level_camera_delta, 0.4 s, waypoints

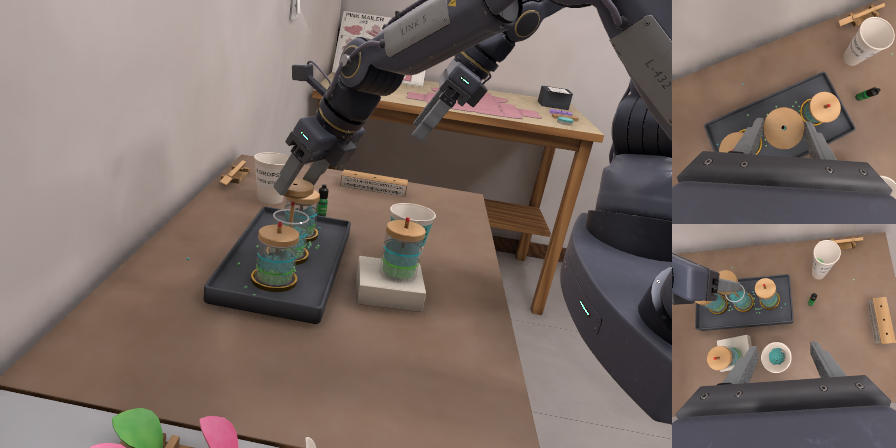R 173 232 1010, -47 88 7, 15 0 99, 74. L -21 316 903, -38 88 30, 62 0 79, 58. Base. Camera 462, 5 39 92, 99 -12 0

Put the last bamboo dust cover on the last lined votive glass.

R500500500 L499507500500500500494 B500500500
